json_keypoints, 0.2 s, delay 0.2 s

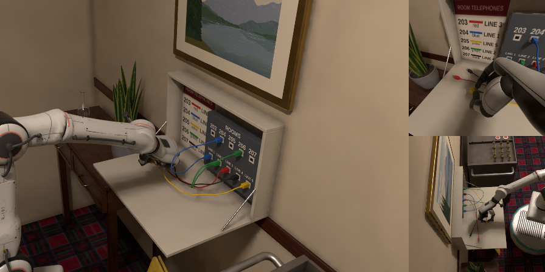R 502 426 72, -20 51 -84, 93 36 0, 1, tips 24 49 155, 26 79 157, 9 63 90, -14 59 80, -31 59 72. Base. Camera 298 -845 821, 27 86 -44, 96 -26 7
{"arm": {"points": [526.1, 364.4, 172.5, 492.7, 422.2, 72.2, 512.0, 429.6, 72.1], "thumb": [24.4, 49.1, 154.6], "index": [26.2, 79.4, 156.9], "middle": [9.2, 62.8, 89.6], "ring": [-14.0, 59.1, 80.2], "little": [-30.8, 59.1, 72.4]}, "base": [0.0, 0.0, 0.000]}

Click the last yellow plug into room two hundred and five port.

{"arm": {"points": [500.6, 332.8, 229.3, 483.4, 396.8, 128.7, 503.3, 399.0, 128.7], "thumb": [26.5, 68.2, 145.2], "index": [29.4, 61.4, 146.5], "middle": [9.2, 63.5, 89.1], "ring": [-14.9, 61.4, 79.1], "little": [-30.6, 59.8, 72.3]}, "base": [0.2, 0.1, 0.000]}
